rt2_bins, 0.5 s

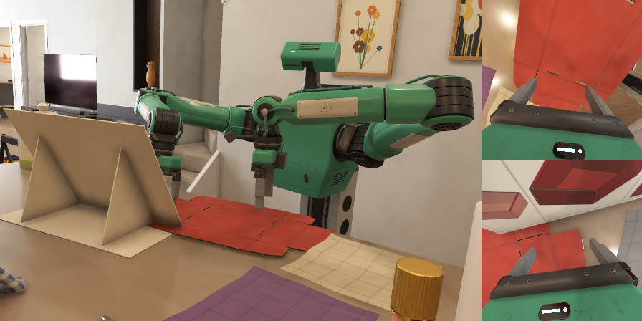R 642 -60 957, 17 5 -99, 27 -96 0, 110. L 509 209 1008, 0 1 -100, -87 -50 -1, 100. Base. Camera 1220 814 1286, -70 -68 -20, -70 71 6

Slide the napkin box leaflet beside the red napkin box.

0 149 120 120 129 123 128 0 125 102 96 128 128 92 23 128 128 128
